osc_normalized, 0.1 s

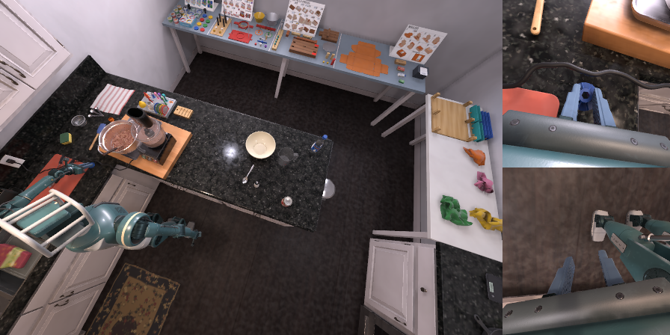R 3 -334 478, -8 26 -96, -21 94 28, 40. L 417 513 969, 64 -11 -76, -16 -99 1, 21. Base. Camera 171 -825 2273, 33 3 -94, 17 -99 2

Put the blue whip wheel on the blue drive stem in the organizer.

[0.000, 0.000, 0.000, 0.000, 0.000, 0.000, 0.27, -0.039, 0.001, 0.131, 0.024, 0.002, -0.033, 0.79, 0.000, 0.000, 0.000]
